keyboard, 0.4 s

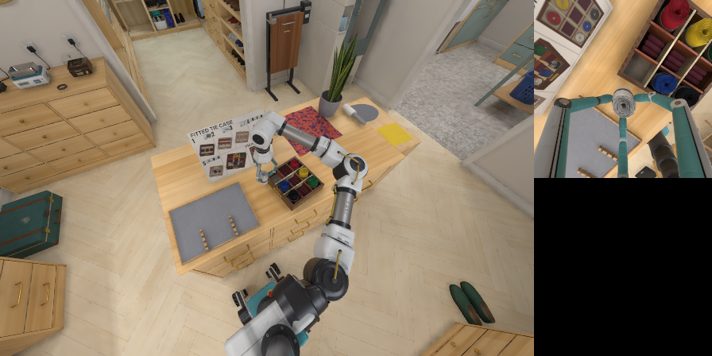R -20 785 495, 0 100 0, 60 0 -80, 46, tips 0 -29 198, 26 15 199, -26 15 199. Camera 923, 0 85 52, 100 0 0

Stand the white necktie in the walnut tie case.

> d42 f9 w28 x16
